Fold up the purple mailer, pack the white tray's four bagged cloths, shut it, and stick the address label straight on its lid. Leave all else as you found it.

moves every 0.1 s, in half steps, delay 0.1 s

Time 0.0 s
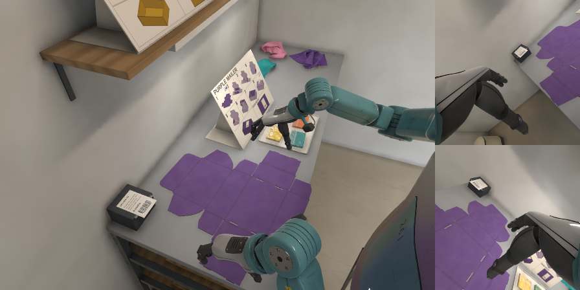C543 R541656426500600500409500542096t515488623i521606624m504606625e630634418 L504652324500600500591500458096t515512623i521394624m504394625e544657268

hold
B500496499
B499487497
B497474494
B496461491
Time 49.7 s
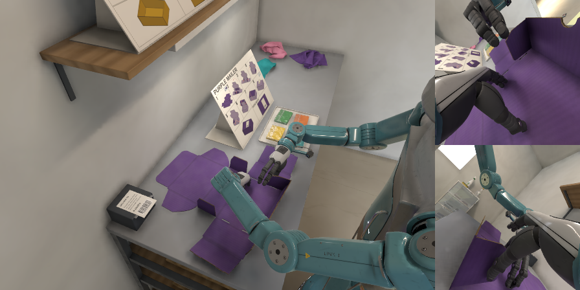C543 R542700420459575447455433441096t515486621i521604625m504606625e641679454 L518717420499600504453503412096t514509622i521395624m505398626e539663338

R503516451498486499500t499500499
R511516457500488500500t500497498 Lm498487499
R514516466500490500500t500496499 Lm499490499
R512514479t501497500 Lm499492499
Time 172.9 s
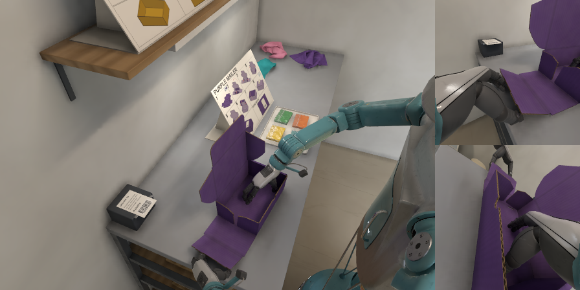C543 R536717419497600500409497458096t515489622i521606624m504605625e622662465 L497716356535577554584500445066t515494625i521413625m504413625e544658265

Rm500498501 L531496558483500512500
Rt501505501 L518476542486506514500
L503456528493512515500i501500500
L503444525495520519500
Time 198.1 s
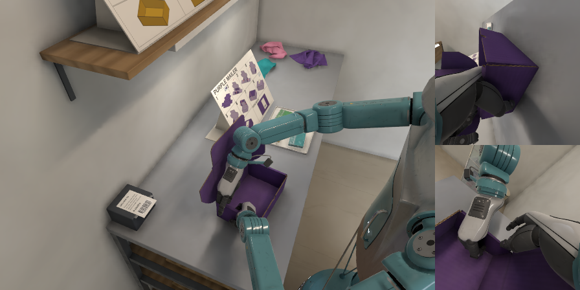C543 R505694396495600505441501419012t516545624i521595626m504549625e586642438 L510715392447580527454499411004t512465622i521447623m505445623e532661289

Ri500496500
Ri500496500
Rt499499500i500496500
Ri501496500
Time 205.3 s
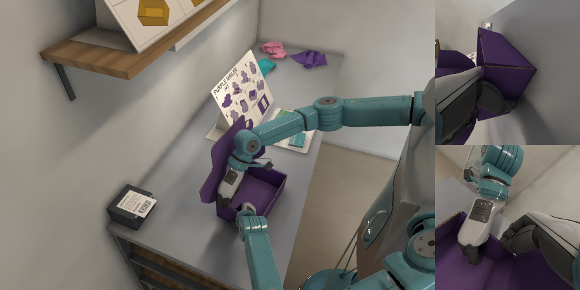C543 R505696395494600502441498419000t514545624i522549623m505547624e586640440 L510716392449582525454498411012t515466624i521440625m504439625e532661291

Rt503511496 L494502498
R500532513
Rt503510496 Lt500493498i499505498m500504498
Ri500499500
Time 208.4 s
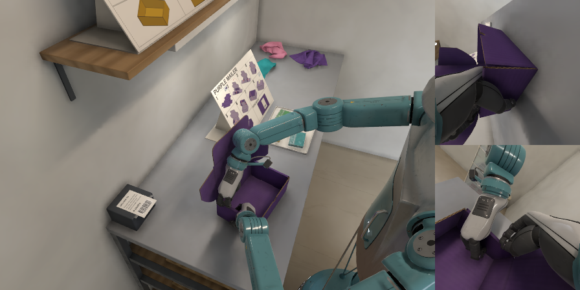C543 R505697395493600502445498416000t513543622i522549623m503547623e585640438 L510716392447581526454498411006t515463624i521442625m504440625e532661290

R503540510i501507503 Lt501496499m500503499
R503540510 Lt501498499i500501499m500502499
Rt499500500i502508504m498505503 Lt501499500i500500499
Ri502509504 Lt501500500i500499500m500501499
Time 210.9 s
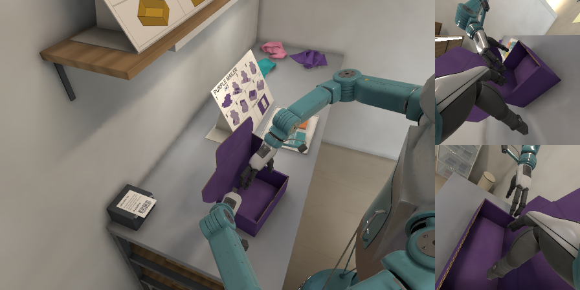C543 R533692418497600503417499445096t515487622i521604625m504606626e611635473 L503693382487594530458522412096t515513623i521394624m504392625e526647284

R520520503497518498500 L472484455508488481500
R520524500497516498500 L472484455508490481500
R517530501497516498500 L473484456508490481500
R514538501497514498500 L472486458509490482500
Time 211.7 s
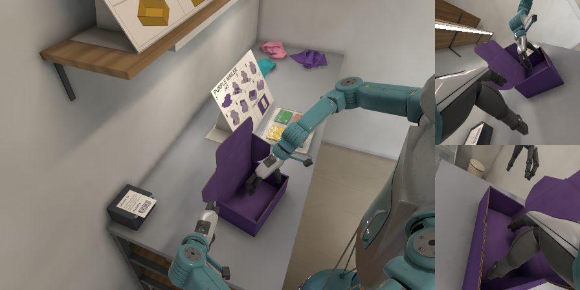C543 R539705418500600500408500460096t515487622i521604625m504606626e616643473 L490686367506590543481543412096t515513623i521394624m504393625e529647275

R503532500498502499500 L457508519522494492500
R502530501e498508493 L458508528522494495500
R500526500 L461510533522494497500
R500524500 L466512534522496497500
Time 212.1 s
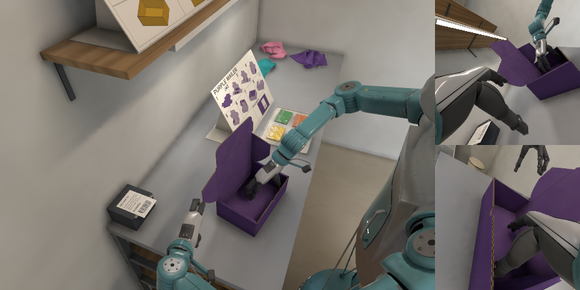C543 R539712418500600500408500462096t515487622i521604625m504606626e617646472 L481687372509581558488559420096t515513623i521394624m504393625e528652284

R500524500 L482514536517500498500
R500522500 L496512538514502498500
R500520500 L508512535508504499500
R500518500 L515510532506506499500
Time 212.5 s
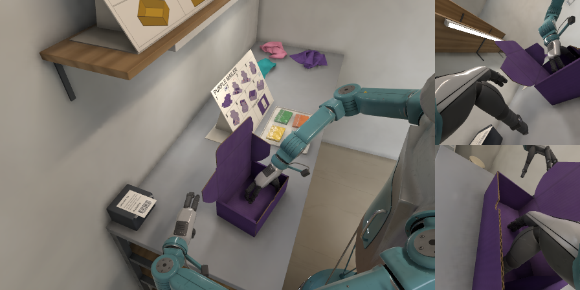C543 R539717418500600500408500462096t515487622i521604625m504606626e617649470 L478690380511573568489569428096t515513623i521394624m504393625e527656297

R501518498 L515506527506506499500
R503522500 L511506519
R504522501
Rt500501501 L500504503500502500500
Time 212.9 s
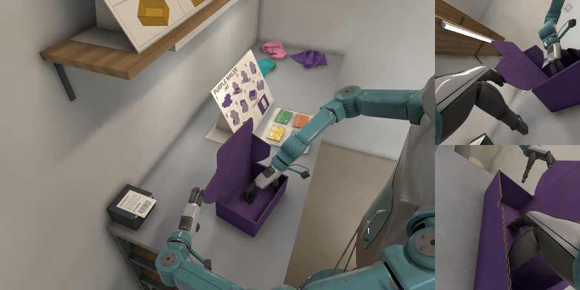C543 R538718418497600499408497461096t515487622i521604625m504606625e617650470 L482691385513571570487571431096t515513623i521394624m504393625e528658302

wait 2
Rm500501501
hold
Li501500500
L498500499
Rt500502500 L508498486500504500500
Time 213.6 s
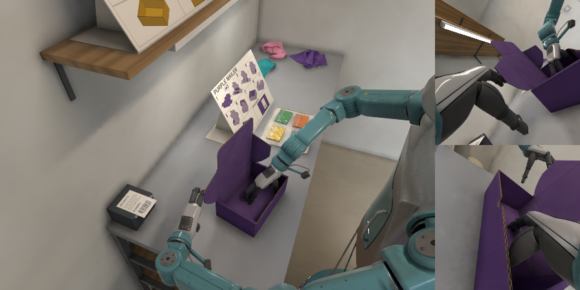C543 R538718418497600499408497462096t515487623i521604625m504606625e617650470 L482691385514570570486571431096t515513623i521394624m504393625e528658303

Rm501501502 L520500475500510500500i500501500
L533504465500514500500i500503500e507500459
L544508463500514500500i500504501
L549508473500510500500i500504501
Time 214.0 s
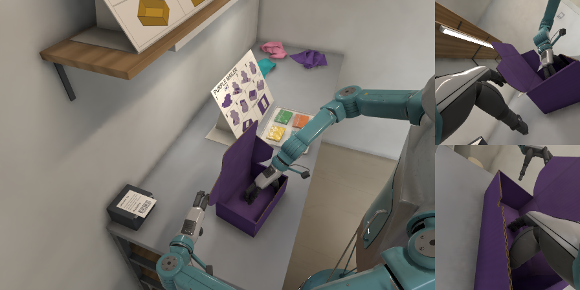C543 R538718418497600499408497462096t515488622i521604625m504606625e618650470 L487691379519571568481571432096t515513623i521397624m504393625e529659295

L553506488500506500500i500504501
Rt500502500m500501501 L553504506i501505501
Rt500503500 L551500520i502505501
Rt500504500 L541496532501502498500i502505502
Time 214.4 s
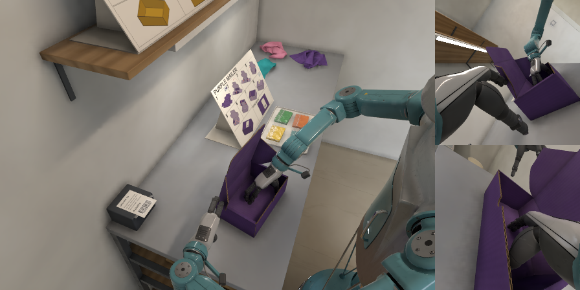C543 R538718418497600499408497462096t515488622i521604625m505606625e618650470 L497692377521571567479571432096t515513623i519401625m504393625e533661287

Rt501505501 L533494542i503504501
L523494549500502500500i502503501e495502516
L513494551i501497500
Rm500500501 L505494552i500490498
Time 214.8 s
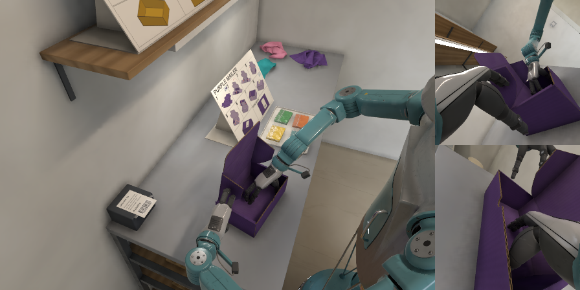C543 R538718418497600499408497462096t515488622i521604625m504607625e617650470 L505691385522570568479571433096t515513623i522406627m503395625e534663287

L499498553i499489498
Rm499500501 L492500549m501497500
L488502544
L483504538m500496500
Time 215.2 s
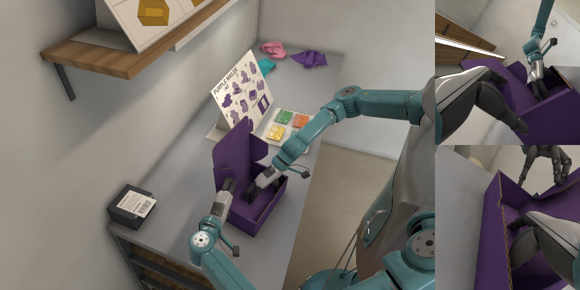C543 R538718418497600499408497462096t515489622i521604625m504607625e617650470 L506690395522570568478571433096t515512623i521395624m505395625e532663295

L481504531
L488504519m499497500
L496502502
L511502473
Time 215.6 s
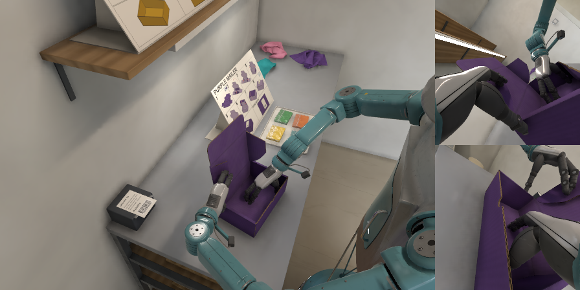C543 R538718418497600499408497461096t515489622i521604625m504607625e617650470 L503690402522570568478571433096t515513623i521395624m505393625e531663303

L522502446m498499500e513500432
L519506431m498501500e515498426
L506508431e514496440
L486508440e508494461
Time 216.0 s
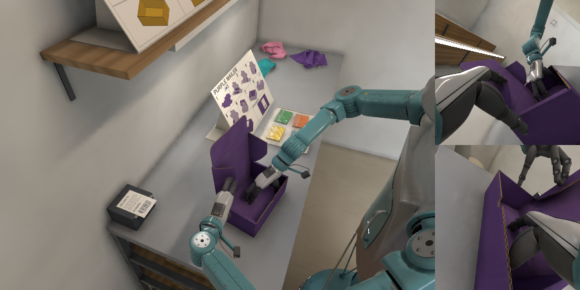C543 R538718418497600499408497461096t515489622i521604625m504607625e617650470 L507690392521571567478571433096t515513623i521395624m504392625e533663292

Rm500499501 L470504448m500501500e500490480
L458502457m501501500
L454500464
L469502481
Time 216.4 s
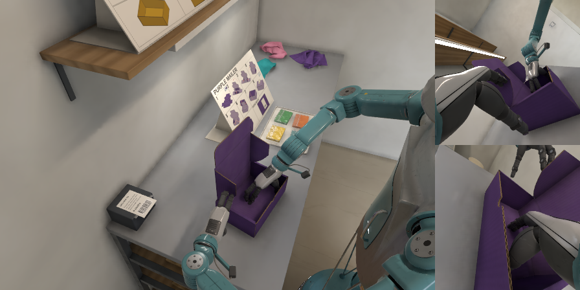C543 R538718418497600499408497461096t515489622i521604625m504607625e617650470 L500691379521570568478571433096t515513623i521395624m504393625e533661287

L487502494
hold
hold
hold
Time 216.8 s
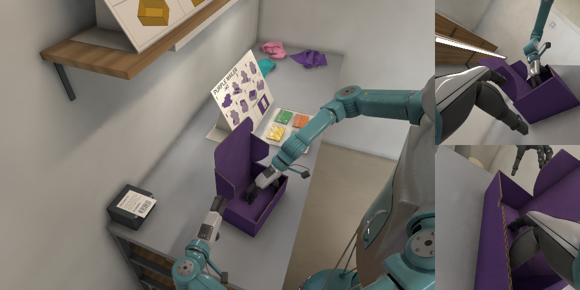C543 R538718418497600499408497461096t515489622i521604625m504607625e617650470 L498691377522571567478571433096t515513623i521395624m504393625e532661287

hold
hold
L499504502
hold
hold
hold
hold
Rm500498502
hold
hold
hold
hold
hold
hold
Rm500499501
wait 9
L505478491492498501500
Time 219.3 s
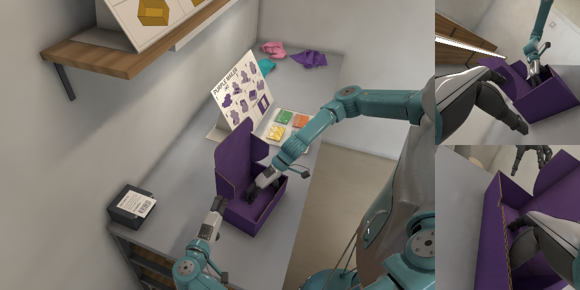C543 R538717418497600499408497461096t515489622i521604625m504606625e617650470 L498691378522571567478571433096t515513623i521395624m504393625e533661287

L516450480483496502500
Rm500499500 L528422468472494503500
L534402463463492504500e492406417
L535388469463490504500e490396431
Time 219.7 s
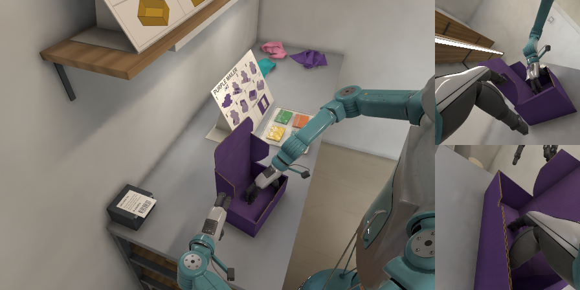C543 R538718418497600499408497461096t515489622i521604625m504607625e617650470 L502679372517581556479559422096t515513623i521395624m504393625e532647272

L528388484468486505500
L509398525482476506500
Rm500498502 L489412565498468509500
L478422589508464509500
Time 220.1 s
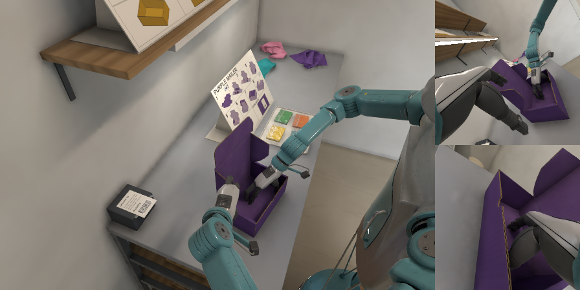C543 R538718418498600499408498461096t515489622i521604625m504607624e617650470 L506656372505591542489542410096t515513623i521395624m504393625e528634269

L474428594513462510500
L478440592513458510500
L486454588514456508500
Rm499498502 L499478576517454508500
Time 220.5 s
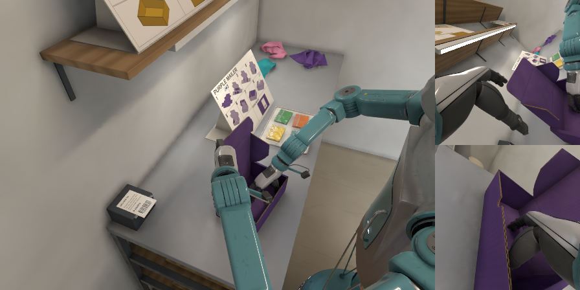C543 R538718418498600499408497461096t516489622i521604625m504607625e617650470 L501643389488588546508548412096t515513623i521395624m504393625e523631278

L509502563518454506500
L515516555519452505500
L518524552520450503500
L519528550523448503500
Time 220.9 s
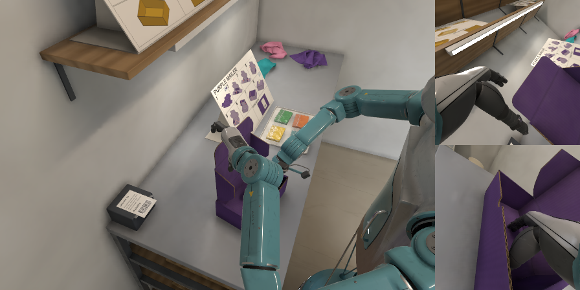C543 R538717418497600499408497461096t515489622i521604625m504606625e617650470 L503641404468581549533558426096t515513623i521395624m504393625e520639293

L517536549523450506500
L509546537523466510500
L498554522520482516500e536560518
L495542509513492513500
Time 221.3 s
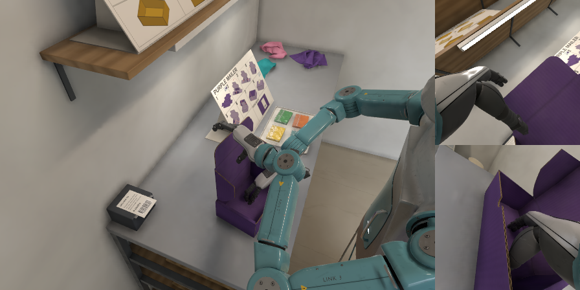C543 R538717418497600499408497461096t515489622i521604625m504607625e617650470 L506648414447569550550573453096t515513623i521395624m504393625e528659311

Rm500498501 L498520503505498507500
hold
hold
hold
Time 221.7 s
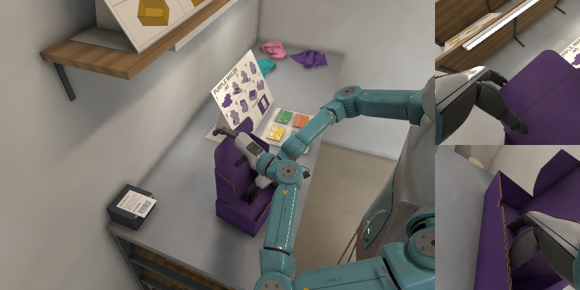C543 R538717418497600499408497461096t515489622i521604625m504606625e617650470 L506652414443564551548577458096t515513623i521395624m504393625e529661310

hold
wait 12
L497512500
L500522497
L514522486
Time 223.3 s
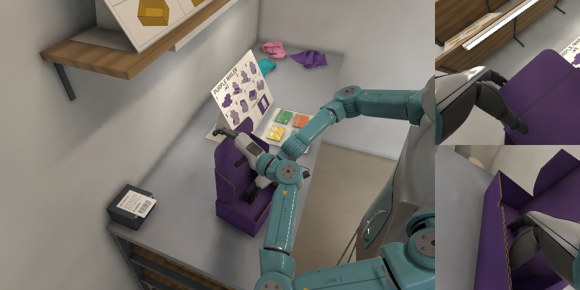C543 R538717418497600499408497461096t515489622i521604625m504606625e617650470 L506652414443564551548577457096t515513623i521395624m504393625e529661310

L531512476
Rm500498502 L541512471
L541514471e510512477
L534518476e509510482
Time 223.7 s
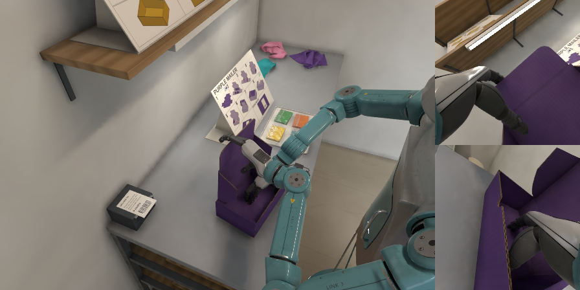C543 R538717418497600499408497461096t515489622i521604625m504606625e617650470 L513656409443564552547577458096t515513623i521392623m504393625e532665305

L528522481e510512485
L524526483i500504502
L521528483i500506502
Rm501498501 L525536481i500509503
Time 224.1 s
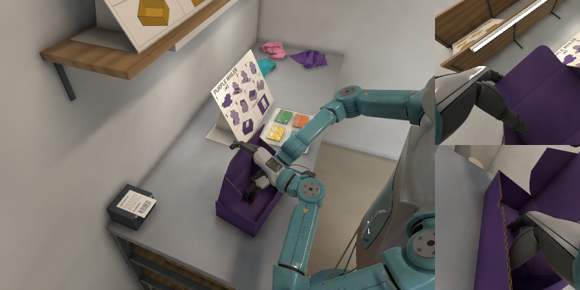C543 R538717418497600499408497461096t515490622i521604625m504606626e617650470 L519658405442563552547578458096t515513623i521388622m504393625e534667302

L528546481i500509503
L525552481i501508503
L520552485
Rm500498501 L513548490
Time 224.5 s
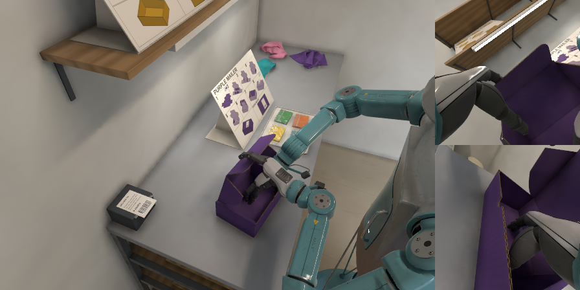C543 R538717418497600499408497462096t515490622i521604625m504607625e617650470 L526665400442563552547577458096t515512623i521398625m504393625e540672297

L508548493i500501500e512508484
L501546498i500501500e509504489
L496546502i500502501
L489548507m500501500
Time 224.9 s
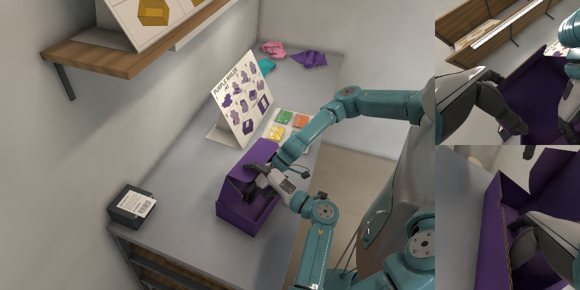C543 R538717418497600499408497462096t515490622i521604625m504607625e617650470 L528672398442563552547578458096t515512623i522395624m504393625e542673294

L484544510
L485530509i499502501m500503501
Rm500498501 L491516505m500506501
L496488502m500508502
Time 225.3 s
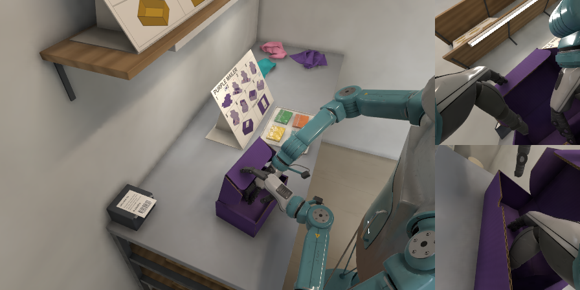C543 R538717418497600499408497462096t515490622i521604625m504607625e617650470 L526679399442562552547578458096t515513623i522395625m504388624e543675294

L496462502m500509502
L491448505i500501500m500507501e476482517
L485440509498500496500m500505501e470478525
Rt501503500 L483434512493500489500e466474534
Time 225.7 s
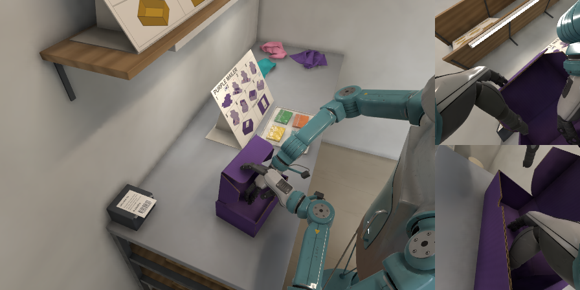C543 R538717418497600499408497461096t515490622i521604625m504607625e617650470 L526672399442564551547577458096t515512623i521396625m504395626e541673295

L484434510487500484500i500498500m500499500e464468543
L491456505489500489500m500497499
Lm500496499
Rm500497501
